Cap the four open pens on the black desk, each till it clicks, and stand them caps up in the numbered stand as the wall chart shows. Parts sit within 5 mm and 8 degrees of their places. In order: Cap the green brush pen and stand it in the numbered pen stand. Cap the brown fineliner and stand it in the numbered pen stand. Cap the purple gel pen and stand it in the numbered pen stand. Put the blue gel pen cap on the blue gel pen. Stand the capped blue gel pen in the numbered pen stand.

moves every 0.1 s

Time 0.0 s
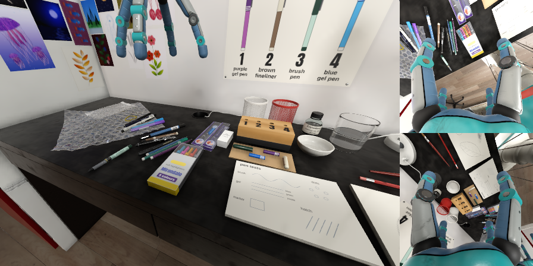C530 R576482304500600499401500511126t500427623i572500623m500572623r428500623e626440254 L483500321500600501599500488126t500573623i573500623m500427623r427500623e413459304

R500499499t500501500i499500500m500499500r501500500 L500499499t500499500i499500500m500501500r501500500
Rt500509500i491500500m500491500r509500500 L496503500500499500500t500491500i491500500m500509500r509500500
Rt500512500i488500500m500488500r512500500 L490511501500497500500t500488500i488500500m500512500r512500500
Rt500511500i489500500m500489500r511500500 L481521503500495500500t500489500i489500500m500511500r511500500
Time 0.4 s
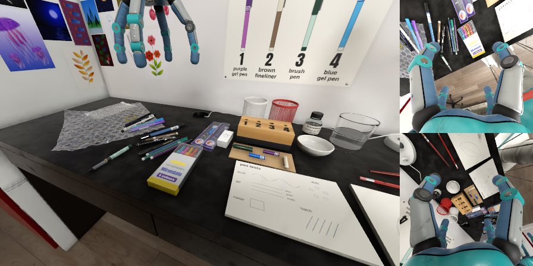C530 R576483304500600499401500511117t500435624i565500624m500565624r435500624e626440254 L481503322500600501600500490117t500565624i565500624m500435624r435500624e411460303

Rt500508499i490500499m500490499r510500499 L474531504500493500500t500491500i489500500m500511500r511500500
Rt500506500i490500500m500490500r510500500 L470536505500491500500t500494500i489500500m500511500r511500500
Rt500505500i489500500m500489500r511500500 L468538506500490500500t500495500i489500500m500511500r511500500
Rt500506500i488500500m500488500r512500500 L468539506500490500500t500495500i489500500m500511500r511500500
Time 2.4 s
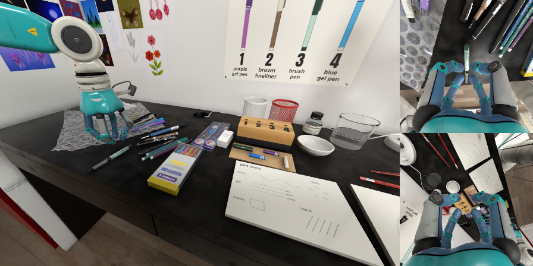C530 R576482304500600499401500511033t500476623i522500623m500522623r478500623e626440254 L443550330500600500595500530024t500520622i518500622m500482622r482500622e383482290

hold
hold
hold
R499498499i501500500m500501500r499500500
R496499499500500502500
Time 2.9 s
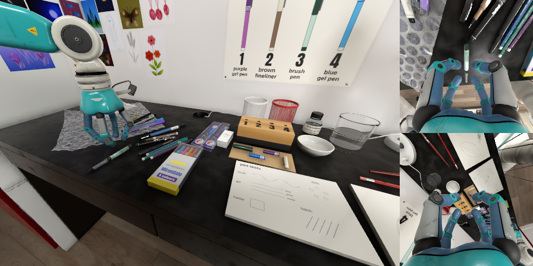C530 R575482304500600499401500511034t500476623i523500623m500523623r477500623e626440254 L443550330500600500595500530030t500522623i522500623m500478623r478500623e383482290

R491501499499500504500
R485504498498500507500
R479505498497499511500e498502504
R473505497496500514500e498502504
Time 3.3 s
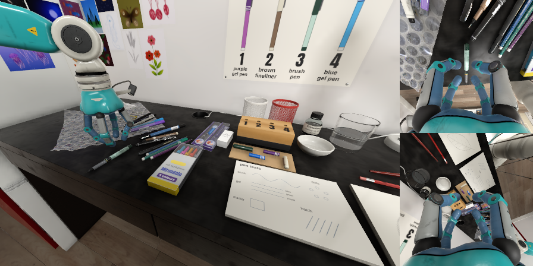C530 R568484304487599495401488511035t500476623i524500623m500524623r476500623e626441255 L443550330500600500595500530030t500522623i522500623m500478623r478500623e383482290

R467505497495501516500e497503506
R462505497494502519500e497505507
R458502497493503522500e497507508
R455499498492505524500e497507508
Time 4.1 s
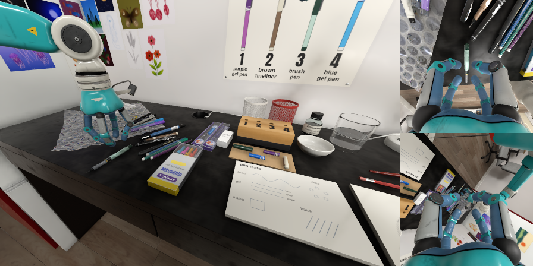C530 R529482304425564483436435541035t500476623i524500623m500524623r476500623e622446263 L443550330500600500595500530030t500522623i522500623m500478623r478500623e383482290

R458484519484520528500e494511511
R464485527481524527500e494513511
R471489535479527524500e494514511
R478495541477530522500e493516512
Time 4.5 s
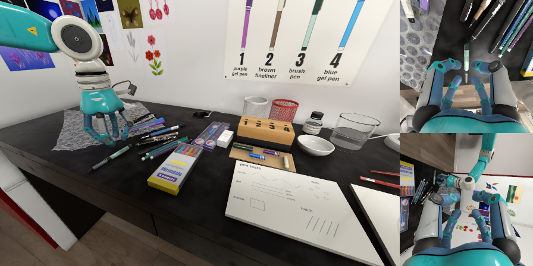C530 R513476317405530502482437576035t500476623i524500623m500524623r476500623e619451268 L443550330500600500595500530030t500522623i522500623m500478623r478500623e383482290

R485503547476532519500e492516512
R490511552475534516500e489518514
R492518554475534513500e484515516
R495528553474534509500
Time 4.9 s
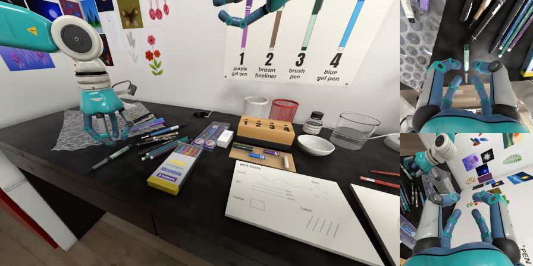C530 R509482341410517540534471589035t500476623i524500623m500524623r476500623e614457274 L443550330500600500595500530030t500522623i522500623m500478623r478500623e383482290

R499538546473533504500
R503549537472532500500e479516516
R505558525470531496500e476516516
R507563512469528493500e477517514
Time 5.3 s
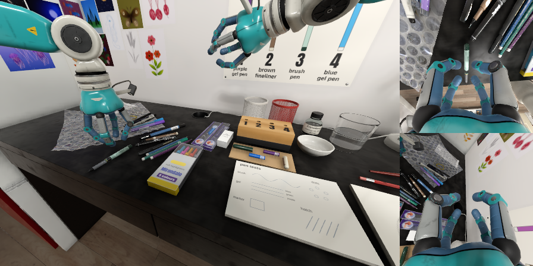C530 R511505356436543564572505569035t500476623i524500623m500524623r476500623e604464281 L443550330500600500595500530030t500522623i522500623m500478623r478500623e383482290

R509560502470524489500e479515511
R513548499474520486500e480511509
R516531498480516484500e481507508
R517520496482513484500e484505506
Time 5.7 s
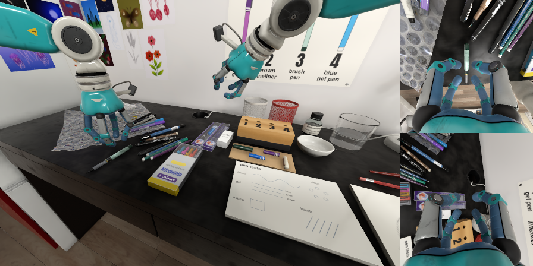C530 R517525356466575557590507544035t500476623i524500623m500524623r476500623e595469285 L443550330500600500595500530030t500522623i522500623m500478623r478500623e384482290

R516515492482509485500e484504506
R514511487482506486500e485502505
R511509483482503487500e486502504
R508507480482501489500e485504505
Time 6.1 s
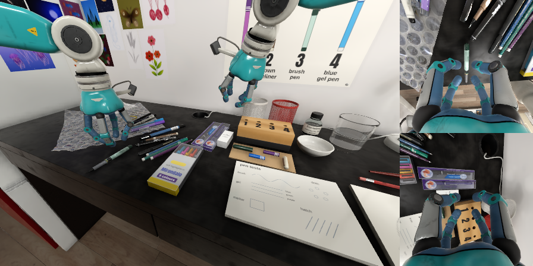C530 R523531350486592536593499536035t500476623i524500623m500524623r476500623e589471288 L443550330500600500595500530030t500522623i522500623m500478623r478500623e384482290

R506505478482500491500e489506503
R504502478483499493500
R502500479485499494500
R502498482487498495500
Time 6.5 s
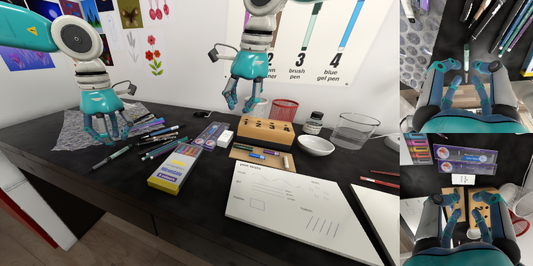C530 R525532340496599513593498538035t500476623i524500623m500524623r476500623e585472289 L443550330500600500595500530030t500522623i522500623m500478623r478500623e383482290

R501497484489498496500
R501497487491498497500e493504502
R500497490493498498500
R500498494496499499500
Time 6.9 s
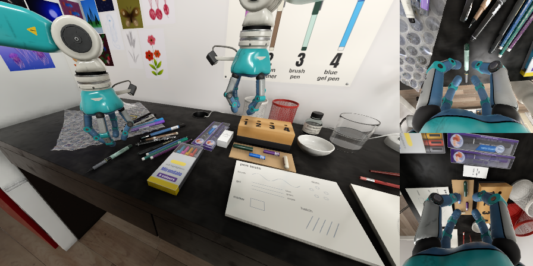C530 R526532335500600501591500541035t500476623i524500623m500524623r476500623e582472289 L443550330500600500595500530030t500522623i522500623m500478623r478500623e383482290

R500498497
hold
hold
hold
R500508499
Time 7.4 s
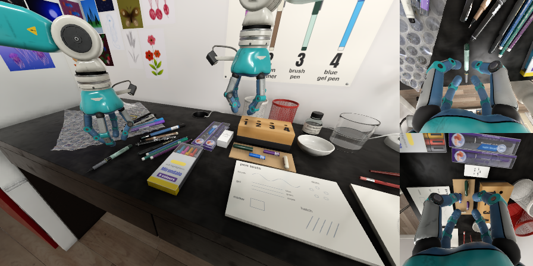C530 R526532335500600500591500541035t500476623i524500623m500524623r476500623e582472289 L443550330500600500595500530030t500522623i522500623m500478623r478500623e383482290

R500519499
R500529500
R500533500500500500500
R500529499
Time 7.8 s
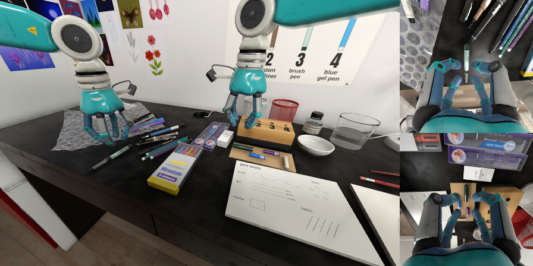C530 R526543335500600500591500541035t500476623i524500623m500524623r476500623e581479289 L443550330500600500595500530030t500522623i522500623m500478623r478500623e383482290

R500521499
R500510499
hold
hold
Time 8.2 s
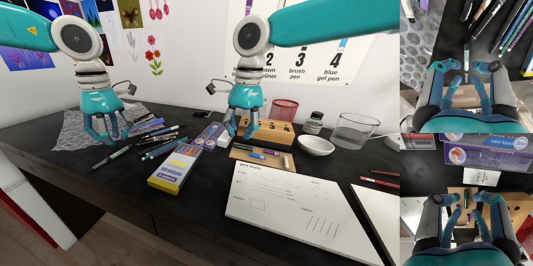C530 R526549335500600500591500541035t500476623i524500623m500524623r476500623e580482289 L443550330500600500595500530030t500522623i522500623m500478623r478500623e383482290

R503508498502501499500 L499508498
R506516497504501498500 L499516497501501500500
R506517497504501499500 L499517497
R504512498503501499500 L500513498
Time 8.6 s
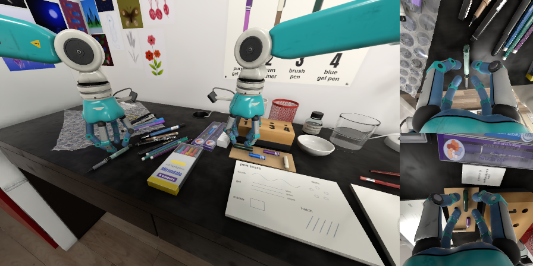C530 R528554334502600504592497539035t500476623i524500623m500524623r476500623e582485288 L443555329500600500596500529030t500522623i522500623m500478623r478500623e384484290

R502511499 L500511499
R500510499501500500500 L500510499
R500509500 L500509499
R500508499 L500508499
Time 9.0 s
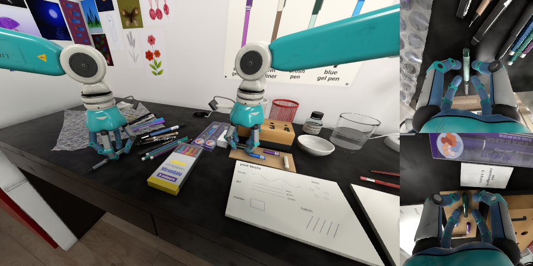C530 R528559334502600506592496539035t500476623i524500623m500524623r476500623e582488287 L443560329500600500596500529030t500522623i522500623m500478623r478500623e384487290

R500505499e498500500 L500504499
L499503499
hold
Rt500500501r500500501 Lm500500501
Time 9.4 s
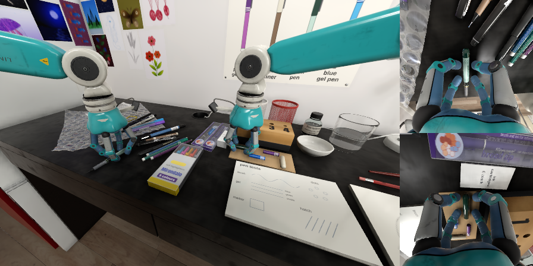C530 R528561335502600506592496539034t500476623i524500623m500524623r476500622e581488288 L443561329500600501596500529030t500522623i522500623m500478623r478500623e384488290

Rt500505499i492500497m500492497r507500498 Lt500497501i497500501m500503501r503500501
Rt500516493i476500488m500476488r523500489 Lt500496501i496500501m500504501r504500501
Rt500528483i462500473m500462473r537500473
Rt500530478i462500467m500462467r538500467 L499503499t500494500i494500500m500506500r506500500
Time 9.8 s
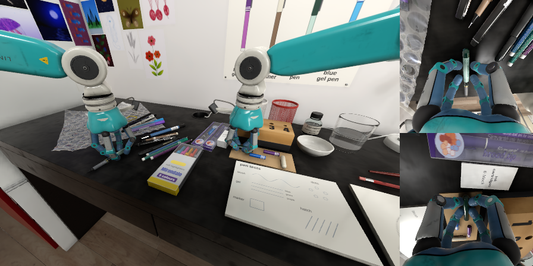C530 R528561334502600506592496539014t500486618i514500619m500514619r487500618e581488288 L443561329500600501596500529024t500519624i519500624m500481624r481500624e384488290

Rt500524483i465500469r533500472 Lt500494500i494500500m500506500r506500500
Rt500521486i465500468r532500474 Lt500494500i494500500m500506500r506500500
Ri465500467m500465467 Lt500494500i494500500m500506500r506500500
Rt500520487r532500473 Lt500493496i490500495m500510495r510500495
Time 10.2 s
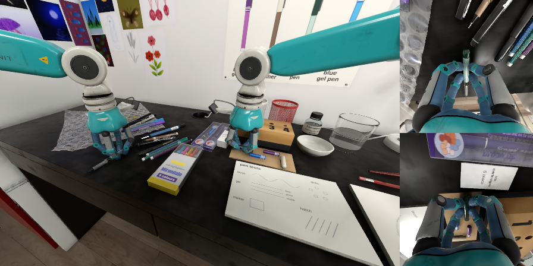C530 R528561334502600506592496539013t500487618i513500620m500514620r487500618e581488288 L443560329500600501596499529016t500514625i515500625m500484624r485500624e384488290

Lt500480487i472500481m500528481r528500481
Lt500470475i460500462m500540463r539500463
Lt500468472i459500457m500541458r540500458
Lt500470474i461500460m500539461r538500461
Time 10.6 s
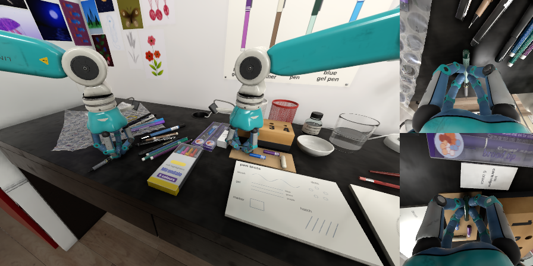C530 R528561334502600506592496539013t500487618i513500620m500514620r487500618e582488288 L443561329500600501596499529008t500509621i512500622m500488622r489500622e384488290

Ri465501466m500465466r532501474 Lt500473478i461500460r538500461
Ri465501465r532501473 L499502498
Rt500520487i465501465r532501473
Ri465501465m501464465r532501473
Rt500519487i465501465r532502473
Ri465502465r532502474
Ri465502465m501464465r532502474
Ri465502465m501464465r532502474
Ri465502464m501464464r532502473
R500497499t500519488i465502464m501464464r532502474 L499501498
R500488499500499500500i465502464m501464464r532502474 L499497498
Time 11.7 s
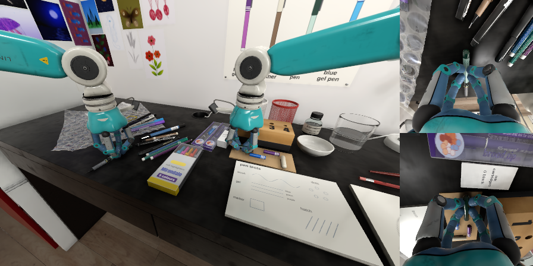C530 R528561334502600506592496539013t500487618i513500620m500514620r487500618e582488287 L443561329500600501596500529008t500509621i512500622m500488622r489500622e384488290

R500479500502496500500i465502464m501464464r532503474 L499490498499499500500
R500478500507483499500i465502464m501464464r532503474 L499481499499495500500
R500482499512468498500i465502463m501464463r532503474 L500476500500490500500
R500487498515461496500i465502463m501464463r531503474 L501475500500482500500
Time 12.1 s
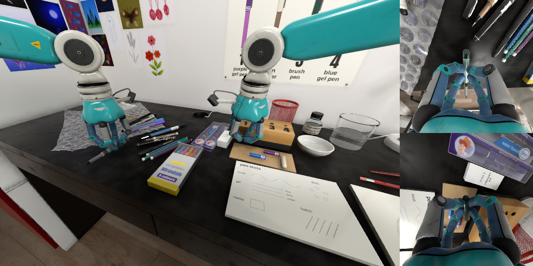C530 R528553334501599516579490560013t500487618i513500620m500514620r487500618e587483287 L443555329500600500593500536008t500509621i512500622m500488622r489500622e383485290

R500489498517459494500i465502463m501464463r531503474e520486496 L503475499499475500500t500474479m500539460r538499460
R500489498517459492500t500518489i465502463m501464463r531503475e517484497 L506477498498472501500e504489504
R500488498518460489500i464502463m501464463r531503475e513485497 L509478498499471501500
R500489498519461487500i464502462m501464462r531503474e511486497 L513481498499471501500i461499459
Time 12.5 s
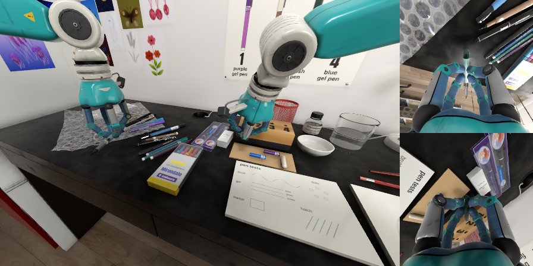C530 R528548334494590542522460589013t500487619i513500620m500514620r487500618e594477286 L446544329500600498568501573008t500509621i512500622m500488622r489500622e384480291

R500490497519463484500i464502462m501464462r531503475 L516484497499471500500
R501489498519464482500i464503462m501464462r531503475 L519486497499470501500
R500489498520465480500i464503462m501464462r531503475 L521488497499470501500
R501489498521467478500t500518489i464503461m501464461r531503475e502487499 L521489497498471501500
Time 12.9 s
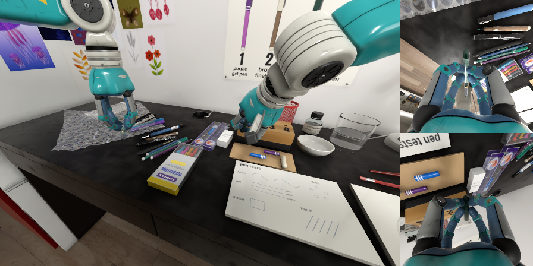C530 R528544334489577563463438569013t500487619i513500620m500514620r487500618e597471285 L454539328501600496531503595008t500509621i512500622m500488622r489500622e389479295

R500490498521469476500i464503461m501464461r531503475e497486501 L521489496498471501500
R500489498522471474500t500517490i464503461m501464462r531503475e494486502 L520489496499471501500
R500490497522473473500i464503461m501464462r531504476 L520490497499471502500
R500489498523475471500i464503461m501464461r531504476 L521489497499470502500
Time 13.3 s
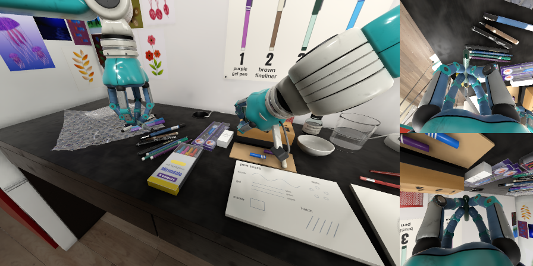C530 R529540334484558580419446523014t500487619i513500620m500513620r487500618e595465285 L463535326501600494488506599008t500509621i512500622m500488622r489500622e396479298

R500490498524477469500i464503461m501464461r531504476 L521489496499470502500
R500490498524479468500i464503460m501464461r531504476e480490506 L520489496499471502500t500474481i461499459r539499460
R500490498524481467500i464503460m501464461r531504476e477491506 L520490497499471502500
R500489498524484466500i464503460m501464461r531504476e473493506 L521490497499471501500
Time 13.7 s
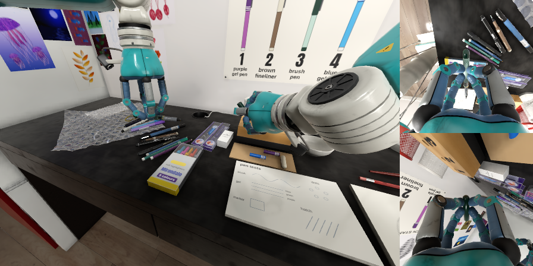C530 R529535334480536591402490482014t500487619i513500620m500513620r487500619e588461287 L472531325501600493447506585008t500509621i512500622m500488622r489500622e403478301

R500490497524487465500i464503460m501464461r531504476e477500506 L521489496499471502500
R499489498525489464500t500517490i464503459m501464460r530504476e487511504 L520490497498472502500
R498491497525492464500i464503459m501464460r530504476e500524502 L520492499499475502500i461499458r539499459
R495495497524495465500t500516491i464503459m501464460r530504476e504532501 L519497500499482501500
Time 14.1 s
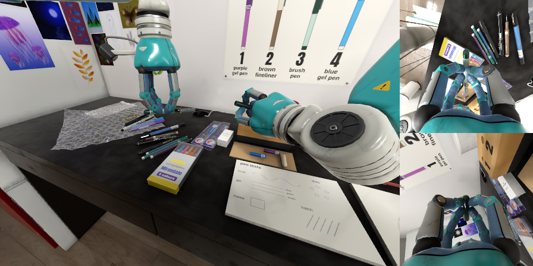C530 R528531333478512597416548475014t500487619i513500620m500513620r487500618e582465289 L481527325502600491419506558008t500509621i512500622m500488622r489500622e411477304

R491493498522497469500i464503459m501464460r530504476e503529500 L519495503500489500500i461499458m501539459r539499459
R486497495514498480500i464503459m501464460r530504477e499525500 L515499502500494500500t500475480i461499458m501539459r539499459
R483498495506500492500i464503459m501464460r530504477e493515501 L511498502i461499458m501539459r539499459
R488498496i464503459m501464460r530504477e493507501 L506499500500500500500i461499458m501539459r539499459
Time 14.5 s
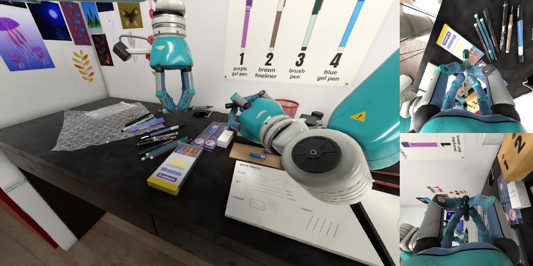C530 R522530332477500597431571484014t500486619i513500620m500513620r487500619e582475289 L487527326502600491415507552008t500509621i512500622m500488622r489500622e417477305

Ri464503458m501464459r530504477 Li461499458m501539459r539499459
Ri464503458m501464459r530504477 Lt500475481i461499458m501539459r539499459
Rt500516491i464503458m501464459r530504477 Li461499458m501539459r539499459
Ri464503458m501464460r530505478 L499498500i461499458m501539459r539499459
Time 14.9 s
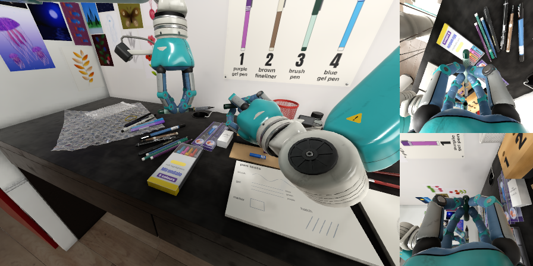C530 R522530332477500597431571484014t500486619i513500620m500513620r487500618e581476289 L487528326502600491415507552008t500509621i512500622m500488622r489500622e418477305

Rt500516492i464503458m501464460r530505478 Li461499458m501539459r539499459
Ri464503458m501464460r530505478 L502498499i461499458m501539459r539499459
Ri464503458m501464459r530505478 L507498500i460499458m501539459r539498459
Ri465503459m501464459r530505478 L511497501i460498458m501539459r539498459
